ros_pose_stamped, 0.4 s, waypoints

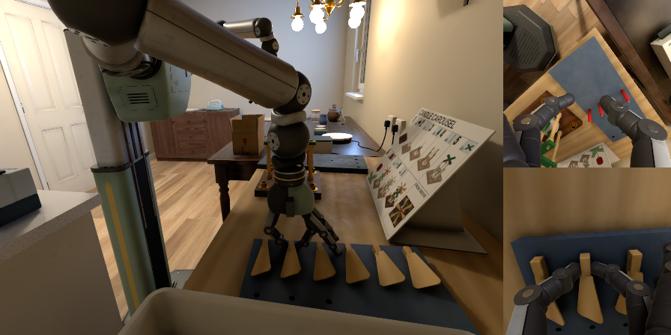R 446 -406 40, 3 3 -100, 99 -12 3, 9, tips 0 -16 144, 23 91 138, 0 11 146, -23 90 139. L 446 341 282, 1 0 -100, 83 56 1, 30, tips 0 25 145, 23 -102 129, 0 -23 147, -23 -101 130. Base. Camera 389 -868 371, -4 95 -32, 100 3 -5
right_pose: {position: {x: 0.4464, y: -0.4056, z: 0.0404}, orientation: {x: 0.748, y: 0.663, z: 0.021, w: 0.001}}
right_gripper: {position: 0.0085}
right_thumb: {thumb_x: 0.0000, thumb_y: -0.0156, thumb_z: 0.1437}
right_index: {index_x: 0.0230, index_y: 0.0913, index_z: 0.1382}
right_middle: {middle_x: 0.0000, middle_y: 0.0107, middle_z: 0.1456}
right_ring: {ring_x: -0.0230, ring_y: 0.0897, ring_z: 0.1392}
left_pose: {position: {x: 0.4459, y: 0.3406, z: 0.2821}, orientation: {x: 0.467, y: 0.884, z: 0.003, w: 0.004}}
left_gripper: {position: 0.0299}
left_thumb: {thumb_x: 0.0000, thumb_y: 0.0247, thumb_z: 0.1450}
left_index: {index_x: 0.0230, index_y: -0.1024, index_z: 0.1292}
left_middle: {middle_x: 0.0000, middle_y: -0.0229, middle_z: 0.1468}
left_ring: {ring_x: -0.0230, ring_y: -0.1015, ring_z: 0.1303}
base: {forward: 0.0000, left: 0.0000, turn_left: 0.000}

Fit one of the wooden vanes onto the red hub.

right_pose: {position: {x: 0.4464, y: -0.4057, z: 0.0505}, orientation: {x: 0.748, y: 0.663, z: 0.022, w: 0.002}}
right_gripper: {position: 0.0000}
right_thumb: {thumb_x: 0.0000, thumb_y: -0.0121, thumb_z: 0.1427}
right_index: {index_x: 0.0230, index_y: 0.0845, index_z: 0.1415}
right_middle: {middle_x: 0.0000, middle_y: 0.0058, middle_z: 0.1438}
right_ring: {ring_x: -0.0230, ring_y: 0.0858, ring_z: 0.1418}
left_pose: {position: {x: 0.4461, y: 0.3406, z: 0.2821}, orientation: {x: 0.467, y: 0.884, z: 0.003, w: 0.004}}
left_gripper: {position: 0.0300}
left_thumb: {thumb_x: 0.0000, thumb_y: 0.0242, thumb_z: 0.1446}
left_middle: {middle_x: 0.0000, middle_y: -0.0226, middle_z: 0.1469}
left_ring: {ring_x: -0.0230, ring_y: -0.1028, ring_z: 0.1293}
base: {forward: 0.0001, left: 0.0000, turn_left: 0.000}
